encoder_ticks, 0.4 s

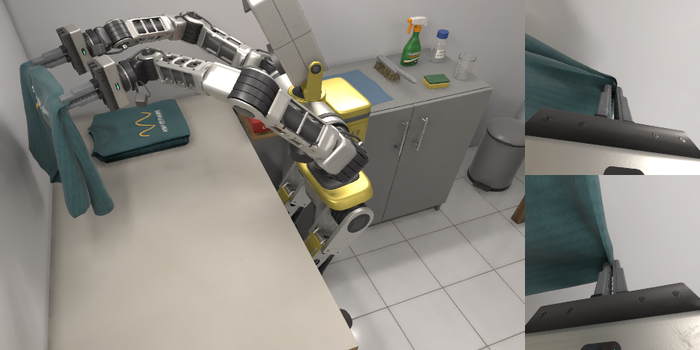R joints 119 49 -98 85 -122 31 -43, 667 -234 1260, 97 24 -9, 9 3 100, 4. L joints 136 -7 -119 69 58 -74 7, 615 -26 1261, 97 24 -9, 8 3 100, 7. Torso joints 343. Base. Camera 526 843 1748, -28 -68 -68, -92 39 -1
3407,2607,930,3017,664,2403,1563,4,3595,1964,699,2832,2712,1210,2123,7,343,0,0,2048

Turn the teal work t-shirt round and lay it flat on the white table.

3409,2624,931,3026,665,2408,1557,2,3591,1953,705,2820,2708,1217,2115,8,343,0,0,2049
